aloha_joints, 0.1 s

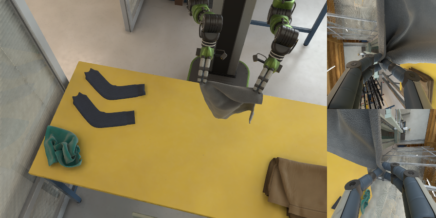R joints -19 13 114 -9 -100 14, 659 -81 1213, 93 2 -37, 37 1 93, 0, tips 0 -6 145, 12 9 147, -12 8 147. L joints -1 10 118 9 -98 -15, 656 153 1211, 89 -31 -33, -32 11 -94, 0, tips 0 9 145, 12 -6 147, -12 -4 147. Torso joints 797. Base. Camera 1405 -36 2328, -45 -14 -88, -23 97 -3
[-0.016, 0.170, 2.053, 0.163, -1.711, -0.254, 0.00, 0.000, 0.009, 0.145, 0.012, -0.006, 0.147, -0.012, -0.004, 0.147, -0.335, 0.232, 1.998, -0.155, -1.754, 0.250, 0.00, 0.000, -0.006, 0.145, 0.012, 0.009, 0.147, -0.012, 0.008, 0.147, 0.797, 0.000, 0.000, 0.000]

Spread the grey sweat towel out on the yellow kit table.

[-0.015, 0.172, 2.052, 0.162, -1.712, -0.255, 0.00, 0.000, -0.025, 0.123, 0.012, 0.021, 0.131, -0.012, 0.024, 0.130, -0.334, 0.234, 1.995, -0.153, -1.755, 0.251, 0.00, 0.000, 0.026, 0.123, 0.012, -0.019, 0.131, -0.012, -0.019, 0.132, 0.797, 0.000, 0.000, 0.000]
